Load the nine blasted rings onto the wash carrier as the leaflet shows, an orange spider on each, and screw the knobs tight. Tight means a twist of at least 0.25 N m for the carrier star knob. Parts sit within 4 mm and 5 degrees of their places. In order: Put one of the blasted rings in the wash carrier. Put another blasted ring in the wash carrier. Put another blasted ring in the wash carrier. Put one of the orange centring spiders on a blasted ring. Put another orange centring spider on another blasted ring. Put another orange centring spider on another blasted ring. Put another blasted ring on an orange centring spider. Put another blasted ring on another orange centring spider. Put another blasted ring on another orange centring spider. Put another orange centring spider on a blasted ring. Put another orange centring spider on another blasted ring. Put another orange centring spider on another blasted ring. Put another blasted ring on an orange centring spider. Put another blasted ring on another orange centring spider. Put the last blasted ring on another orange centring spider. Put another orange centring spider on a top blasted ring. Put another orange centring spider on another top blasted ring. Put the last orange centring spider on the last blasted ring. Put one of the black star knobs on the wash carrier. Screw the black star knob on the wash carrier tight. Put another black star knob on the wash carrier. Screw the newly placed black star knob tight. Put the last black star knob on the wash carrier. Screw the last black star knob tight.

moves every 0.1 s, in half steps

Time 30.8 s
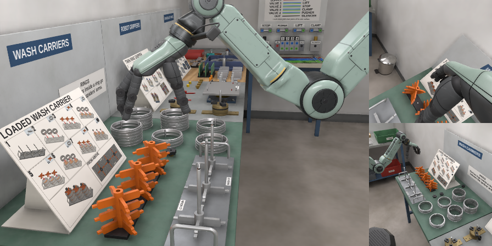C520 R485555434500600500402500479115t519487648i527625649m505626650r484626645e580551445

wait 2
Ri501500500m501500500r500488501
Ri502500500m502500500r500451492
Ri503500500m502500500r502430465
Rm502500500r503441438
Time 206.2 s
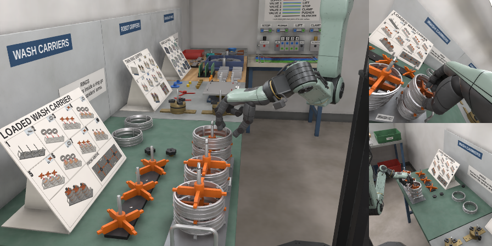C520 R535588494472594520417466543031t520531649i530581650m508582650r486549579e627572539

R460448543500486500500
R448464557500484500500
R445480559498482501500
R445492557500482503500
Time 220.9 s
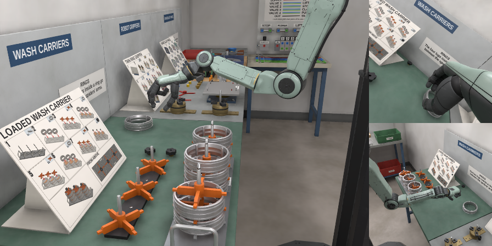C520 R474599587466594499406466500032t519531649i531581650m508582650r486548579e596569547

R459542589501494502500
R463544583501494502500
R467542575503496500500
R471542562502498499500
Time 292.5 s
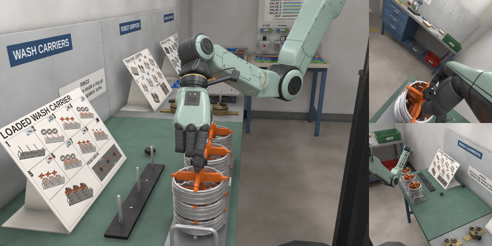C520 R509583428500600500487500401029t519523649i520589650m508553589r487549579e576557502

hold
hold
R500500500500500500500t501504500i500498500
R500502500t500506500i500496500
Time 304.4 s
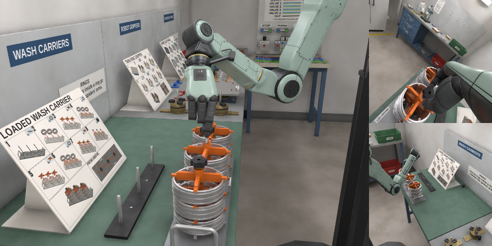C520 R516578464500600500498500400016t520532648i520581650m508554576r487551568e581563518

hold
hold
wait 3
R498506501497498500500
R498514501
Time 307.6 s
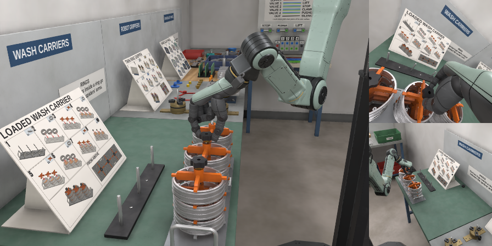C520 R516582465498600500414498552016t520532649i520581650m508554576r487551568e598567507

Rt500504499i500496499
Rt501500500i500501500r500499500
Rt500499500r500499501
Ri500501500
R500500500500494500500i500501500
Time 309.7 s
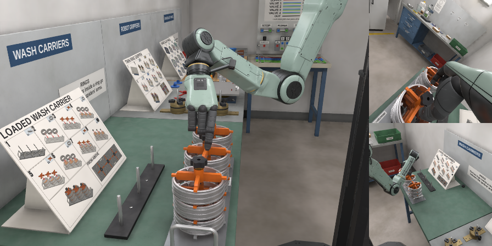C520 R516583459500600500498500400049t519509649i520603650m508552590r487549580e583564517

R517500470500500500500
R519498468
R516498471t501506500
R507500470t501511501
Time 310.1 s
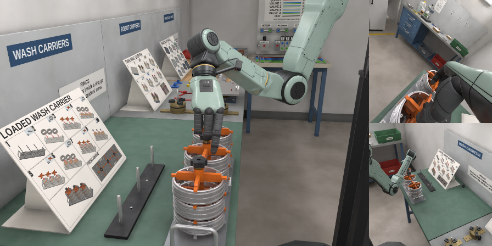C520 R519583454500600501498501400059t522499648i520603650m508552590r487549580e584564515

R499500468t499514501
R488500471t496516500
R478500477t492516500
R470500487t490511499
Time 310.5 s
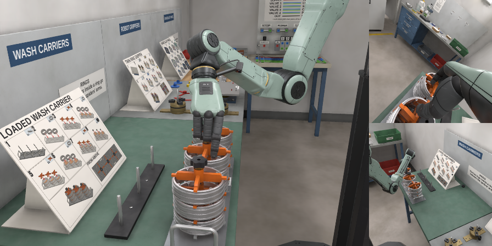C520 R518583448500600501497501400042t527516649i520603650m508552590r487549580e583563513

R466500501t487505499
R470500513t488498500
R476500521t490492500
R488502527t494488500
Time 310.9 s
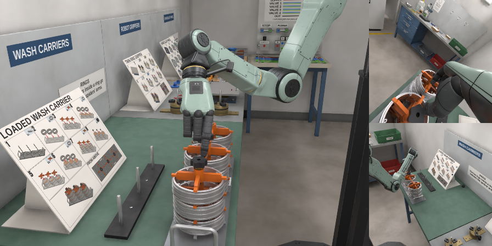C520 R512582450500600500498500400036t513523648i520603650m508552590r487549580e579561512

R496502528t498485500
R506502528t501484500
R515502526t504486501
R516500518t506489501
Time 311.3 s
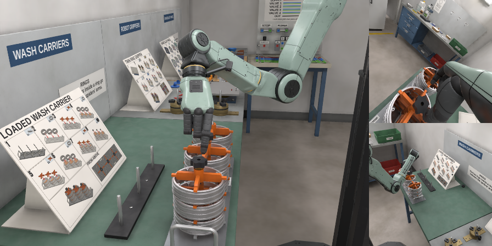C520 R513583456500600500499500400052t509506648i520603650m508552590r487549580e580562515

Rt509494501
R504500499t510498501
Rt511501501
Rt510504501
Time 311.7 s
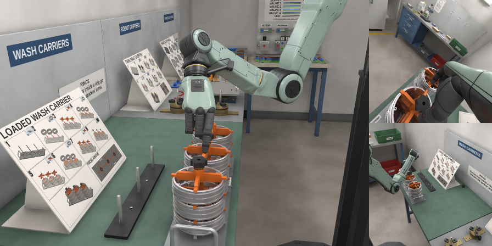C520 R513583456500600500499500400058t517500648i520603650m508552590r487549580e581563515

R510500500t509507501
R520500500t507509500
R526500495t506510500
R525500486t505512500
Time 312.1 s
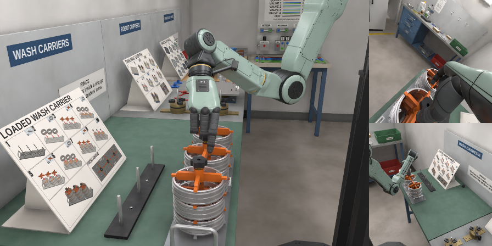C520 R517583456500600500498500400056t523502648i520603650m508552590r487549580e583564516

R519500478t503512501
R510500473t500513501
R500500473t497512500
R489500476t494510500
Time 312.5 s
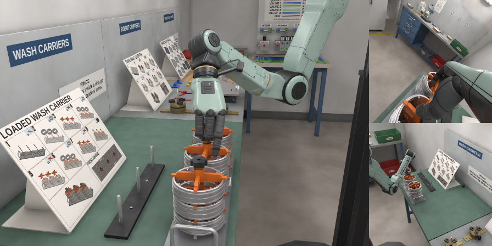C520 R519583451500600501498501400046t528512649i520603650m508552590r487549580e584564514

R481500482t492507500
R473498488t490503500
R470500497t488499500
R470502507t488494499
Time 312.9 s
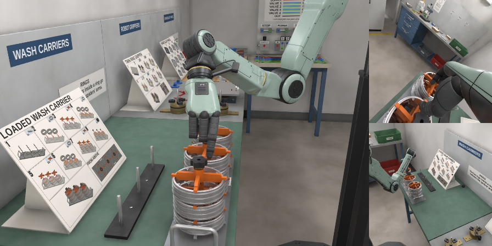C520 R515583448500600501498501400036t523523648i520603650m508552590r487549580e581562512

R473502518t489490499
R482502526t492486499
R493502530t496483500
R503502530t500482500
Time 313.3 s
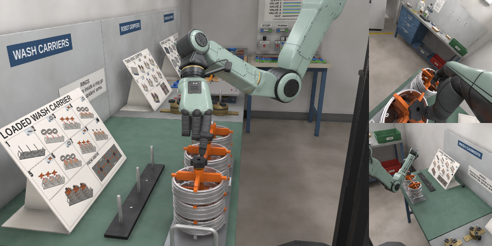C520 R511583453500600500498500400044t510514647i520603650m508552590r487549580e579561513

R513502528t503485500
R522500519t506490500
R524500509t508495501
R526500501t509500501
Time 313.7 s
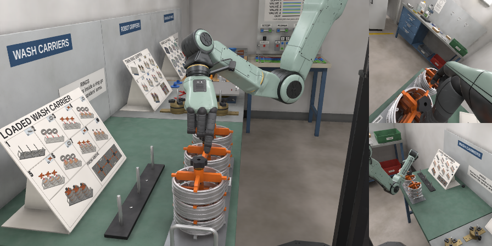C520 R515583456499600500498500400058t513500647i520603650m508552590r487549580e582563516

R526500491t510503501
R522500483t510506501
R514500475t507509501
R504502472t503511501
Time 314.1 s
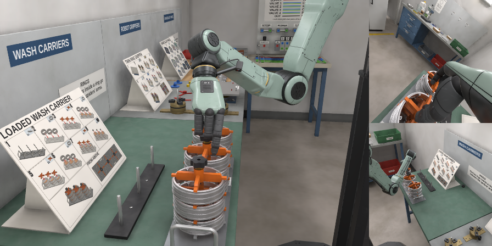C520 R519583453500600500498500400059t525499648i520603650m508552590r487549580e584564515

R494502472t500512501
R484500475t496513501
R474498485t493512500
R468500494
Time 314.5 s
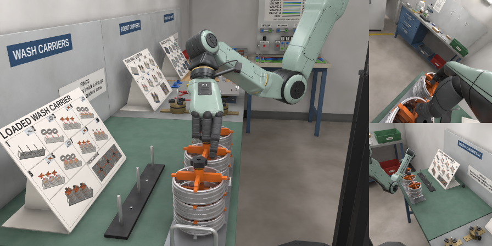C520 R517583448500600501498501400042t530516649i520603650m508552590r487549580e582563513

R468502504t488502499
R471502514t486496500
R478502524t487490500
R488504531t491485500
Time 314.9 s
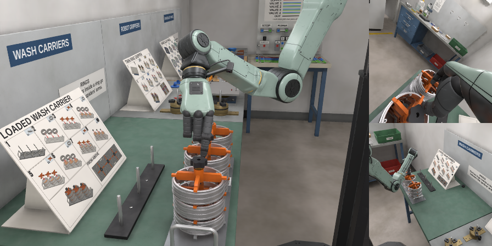C520 R512583450500600500498500400034t515524648i520603650m508552590r487549580e579561512

R495504526t497481500
Rt501480500
Rt505484500
R504500502t507490500
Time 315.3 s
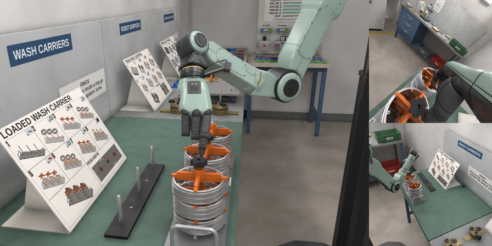C520 R511583453500600500498500400054t511505648i520603650m508552590r487549580e579562514

Rt509494500
R508500507t510498501
R514500515t509501501
R520500517t509503501
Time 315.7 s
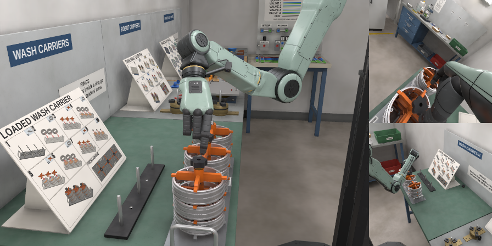C520 R513583455500600500499500400058t516500648i520603650m508552590r487549580e580562515

R526500511t508506501
R527500502t507508501
R527500492t506509501
R522500483t504511501
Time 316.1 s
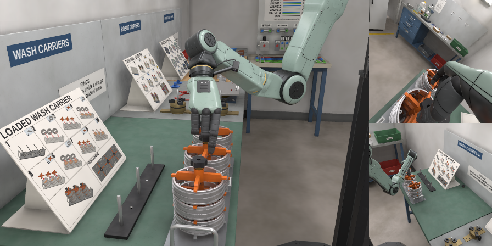C520 R518583455500600500498500400058t522500648i520603650m508552590r487549580e584564516

R515500476t503513501
R505500474t500515501
R494500472t498515500
R484500475t495513500
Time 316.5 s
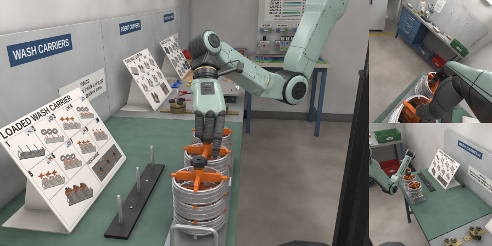C520 R519583450500600500498500400046t528512649i520603650m508552590r487549580e584564514

R477500482t493508499
R471500492t491502500
R470500503t490497500
R472500513t491493500
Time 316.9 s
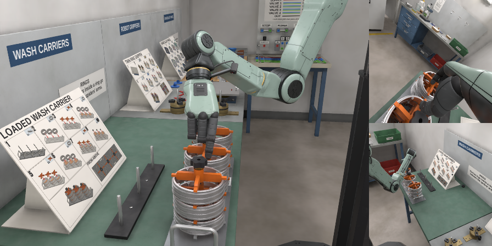C520 R514583448500600500498500400035t523523648i520603650m508552590r487549580e580562512

R478502521t492488500
R485502526t495484500
R493502528t498480500
R501504524t502478500
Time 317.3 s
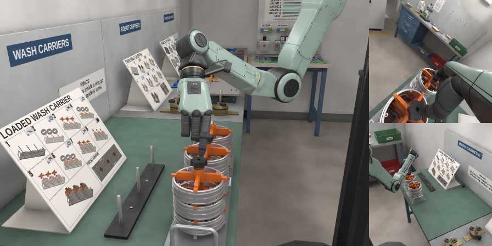C520 R511583452500600500498500400043t512516648i520603650m508552590r487549580e578561513

R506502518t506481500
R507500510t509486500
Rt510492500
R496502508t509497500
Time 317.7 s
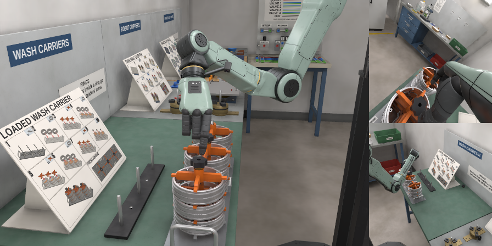C520 R511583454500600500499500400060t518498648i520603650m508552590r487549580e579562514

R480500520t505503501
R486498528500498500500t503505501
R510498533500494500500t499508501
R528498531500492500500t498508500
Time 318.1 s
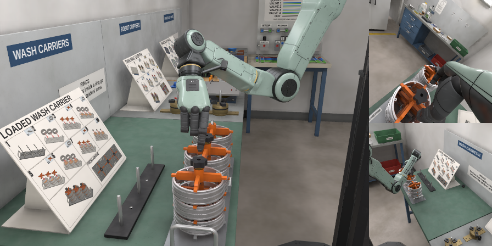C520 R511583460500600500502500400054t521505649i520603650m508552590r487549580e579562516

R536498531500492500500
R524498522500494500500
R509500508
hold
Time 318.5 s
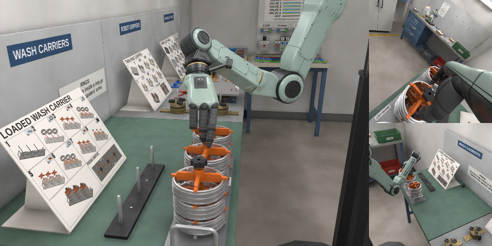C520 R516583464499600500505500400050t520509648i520603650m508552590r487549580e582564519

hold
R500500500
hold
hold
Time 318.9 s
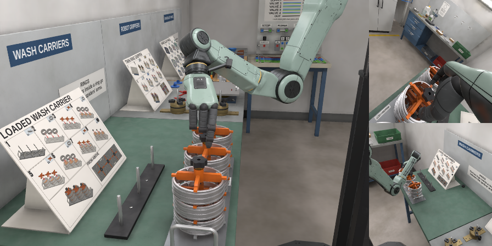C520 R516583464500600500505500400050t520509648i520603650m508552590r487549580e582564519

hold
R500500500500502500500t500501500
R500502500500520500500t500504500i500497500
R501504502500538500500t500505500i500495500
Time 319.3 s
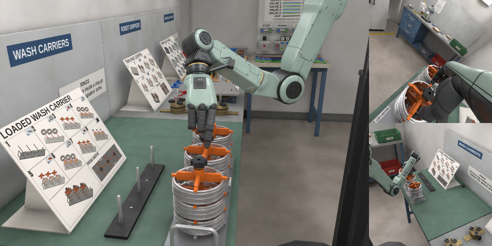C520 R515583464500600500494500400047t520511648i520601650m508552590r487549580e583565519

R501504502500546500500t500506500
R500500500500544500500t500505500i500495500
R500500500500526500500t500505500i500495500
Rt500504500i500495500
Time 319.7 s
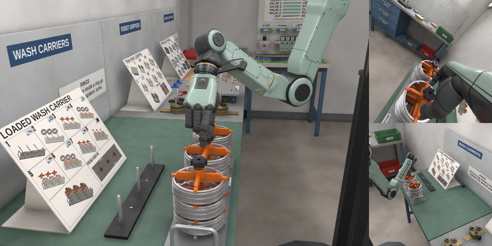C520 R516584464500600500470500405037t520517648i520595650m508552590r487549580e590567520

Rt500504500i500495500
Rt500504500i500495500
Ri500495500
Rt500503500i500495500
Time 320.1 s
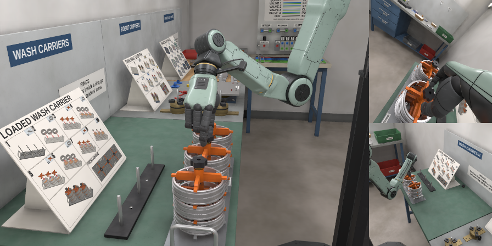C520 R516584464500600500470500405030t520521648i520589650m508552590r487549580e590567521

Rt500503500i500495500
Rt500504500i500495500
Rt500504500i500495500
Rt500504500i501494500
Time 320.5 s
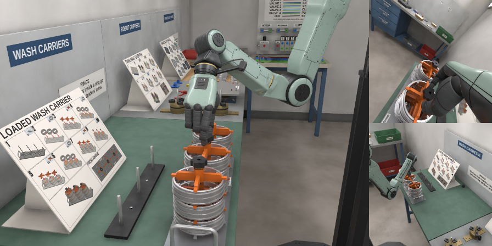C520 R515584464500600500470500405023t520525648i520583650m508552590r487549580e590567521

Rt500504500i501494500
Rt500504500i500499500
Rt500504500
Rt500504500
Rt500504500
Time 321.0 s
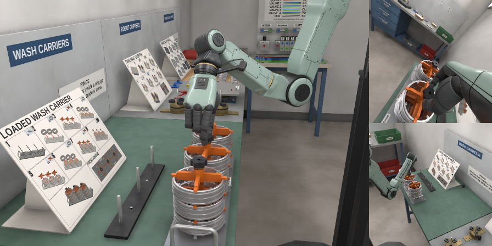C520 R516584464500600500470500405018t520530649i520582650m508552590r487549580e590567521

Rt501511497i502485496m500500498r500500499
R500500500500504500500t502524493i505471491m500499496r500500496
R500500500500520500500t504535487i507462484
R500498500500540500500i506463485m500500496r500500496
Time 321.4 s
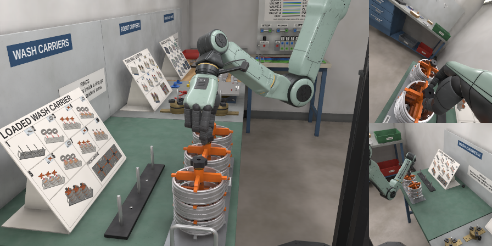C520 R515584464501600500460500408014t520532648i520579650m508551586r487549576e592568521

R503500500500558500500t504536487m500500496r500500497
R501500502501570502500m500500496r500500497
R501500502501574502500m500500496r500500497
R500500500500576500500m500500496r500501497
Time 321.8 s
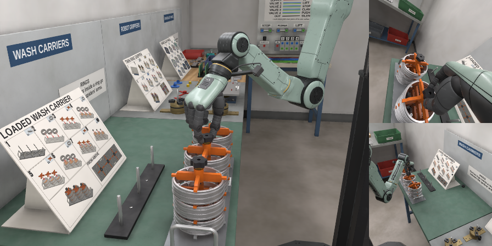C520 R516584464501600500419500441014t517532648i522579650m508552581r487549572e601570521

R500500503500574500500
R500498503501562502500t508536487m500501497r500501497
R500498503501544502500
R500498503501522502500
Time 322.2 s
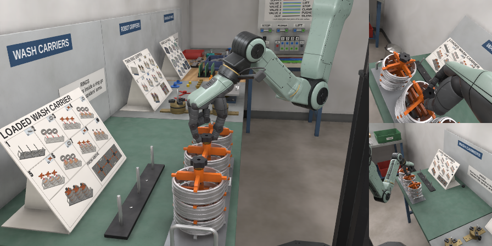C520 R515584464500600499403500478014t516532648i522579650m508553577r487550569e604570519

Rt510536486m500501498r500501498
R500498503500502500500
hold
hold
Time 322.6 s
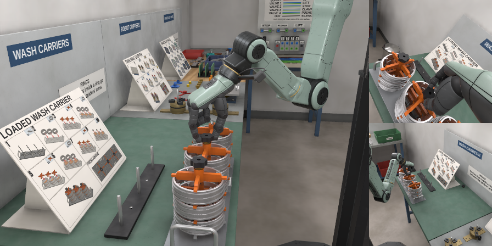C520 R515584464500600500402500479015t517532648i522579650m508554576r487551567e604570519

R500498503502522499500t511536486r500501500
R500500503502544499500
R501500502500562500500
R501498502500576500500
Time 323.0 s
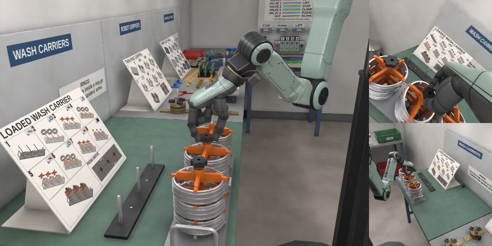C520 R515584464500600499401500515015t517532648i522579650m508554576r487552567e602570515

R500500503502572499500
R500498503502560499500
R501498502502540499500
R501498502502518499500t513537486
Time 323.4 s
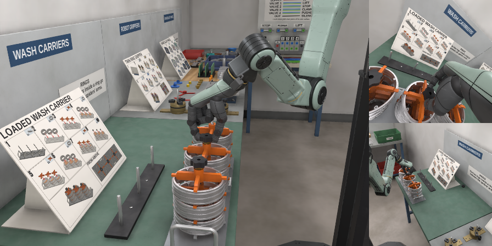C520 R515584464500600500414500550015t514532648i523579650m508554576r487552567e597567507

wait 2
Rt512527492i502474491
Rt504508498i500492498
R501496504t500499500i500501500
hold
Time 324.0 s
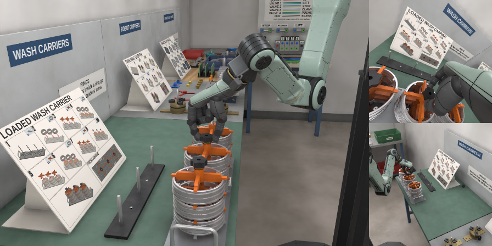C520 R515584464500600500414500551017t514530648i523579650m508554576r487552567e597567507

hold
Rt500500499i499500500
Rt500498500i499502500
Rt502493500i498507499m500499505r500498504
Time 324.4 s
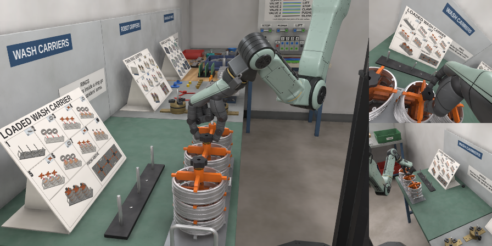C520 R515583465500600500414500551020t514529648i522582650m508554576r487552567e597566507

Rt504491500i498512499m500498508r500497507
Rt504494501i498508500m500499510r500497508
Rt503499500i499501500m500500508r500499507
R500488500t502498500i499501500m500501505r500500505
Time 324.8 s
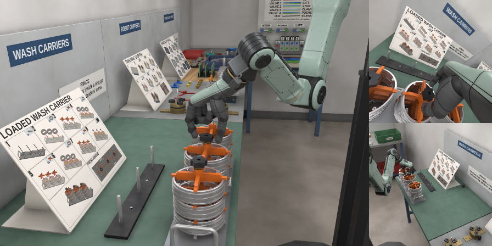C520 R515583465500600500414500551031t518521648i520591650m508552586r487548576e597566507

R498472501t501497500i499502500m500500503
R487456510497502502500r500500502
R473446520495504506500
R455438537492504509500
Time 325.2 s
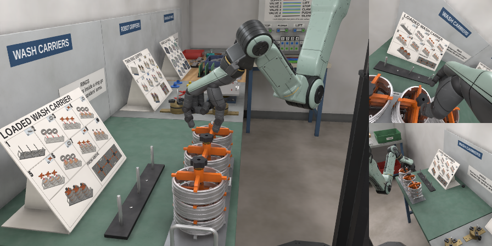C520 R512574467498600498415499553035t519519648i519593650m508552589r487549579e593565505

R441436547490506510500
R433436553488508511500
R431440555487508512500
R429444556487508512500m500500501
